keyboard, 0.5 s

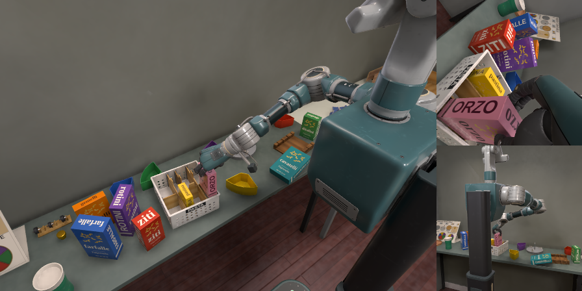R -47 720 703, -26 87 42, -87 -2 -50, 33, tips 15 22 124, 23 70 125, 6 70 126, -10 43 56, -22 42 51. Base. Camera 921, -1 65 76, 100 1 0

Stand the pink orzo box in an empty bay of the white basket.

> f10 w1 x15 thumb -1 0 0
